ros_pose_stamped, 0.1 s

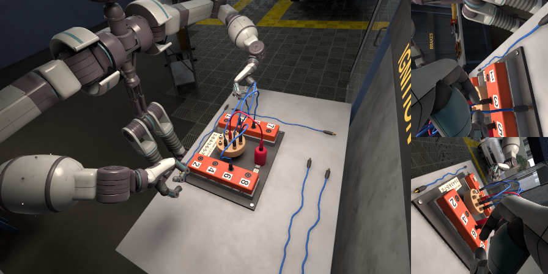R 471 -334 192, 48 17 -86, -10 98 15, 6, tips 24 39 133, 26 77 135, 8 54 93. L 477 256 163, 53 -58 -62, 75 66 2, 7, tips 24 -39 133, 26 -78 135, 9 -54 93. Base. Camera 800 -596 807, -43 57 -70, 87 48 -14
right_pose: {position: {x: 0.4711, y: -0.3340, z: 0.1920}, orientation: {x: -0.028, y: 0.964, z: 0.083, w: 0.251}}
right_gripper: {position: 0.0061}
right_thumb: {thumb_x: 0.0244, thumb_y: 0.0394, thumb_z: 0.1334}
right_index: {index_x: 0.0263, index_y: 0.0773, index_z: 0.1351}
right_middle: {middle_x: 0.0081, middle_y: 0.0544, middle_z: 0.0932}
left_pose: {position: {x: 0.4769, y: 0.2557, z: 0.1626}, orientation: {x: 0.375, y: 0.819, z: -0.171, w: 0.400}}
left_gripper: {position: 0.0070}
left_thumb: {thumb_x: 0.0236, thumb_y: -0.0386, thumb_z: 0.1330}
left_index: {index_x: 0.0262, index_y: -0.0775, index_z: 0.1351}
left_middle: {middle_x: 0.0088, middle_y: -0.0545, middle_z: 0.0930}
base: {forward: 0.0000, left: 0.0000, turn_left: 0.000}

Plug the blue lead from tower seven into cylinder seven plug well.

right_pose: {position: {x: 0.4714, y: -0.3340, z: 0.1921}, orientation: {x: -0.028, y: 0.964, z: 0.083, w: 0.251}}
right_gripper: {position: 0.0058}
right_thumb: {thumb_x: 0.0243, thumb_y: 0.0393, thumb_z: 0.1334}
right_index: {index_x: 0.0267, index_y: 0.0774, index_z: 0.1351}
right_middle: {middle_x: 0.0080, middle_y: 0.0544, middle_z: 0.0933}
left_pose: {position: {x: 0.4771, y: 0.2570, z: 0.1514}, orientation: {x: 0.387, y: 0.801, z: -0.182, w: 0.419}}
left_gripper: {position: 0.0072}
left_thumb: {thumb_x: 0.0237, thumb_y: -0.0385, thumb_z: 0.1330}
left_index: {index_x: 0.0260, index_y: -0.0779, index_z: 0.1347}
left_middle: {middle_x: 0.0088, middle_y: -0.0545, middle_z: 0.0932}
